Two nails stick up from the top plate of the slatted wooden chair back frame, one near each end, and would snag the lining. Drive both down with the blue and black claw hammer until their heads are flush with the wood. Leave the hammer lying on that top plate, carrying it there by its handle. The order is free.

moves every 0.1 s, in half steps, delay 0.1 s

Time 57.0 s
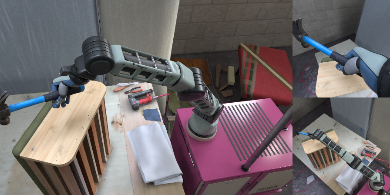C547 R437633360473579446426519565000t512540602i518538604m506541604r491535599l477540591e550649406

R524734524553500439500
R518658513536500459500
R505502503501500498500
R487358491468500534500
R476290480451500554500
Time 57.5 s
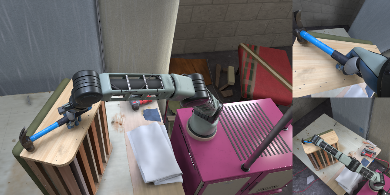C547 R441663363496594466432522570000t512540602i517538604m506541604r491535599l477540591e553651401

R486344487464500541500
R496440495t513528481
hold
R500494500497500503500
hold
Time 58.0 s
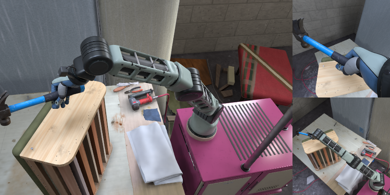C547 R436634359474580446426520565000t512540602i517538604m506541604r491535599l477540591e549650407

hold
R515632517532500466500e512512468
R527744528557500436500
R519668515537500456500
R505502505503500497500
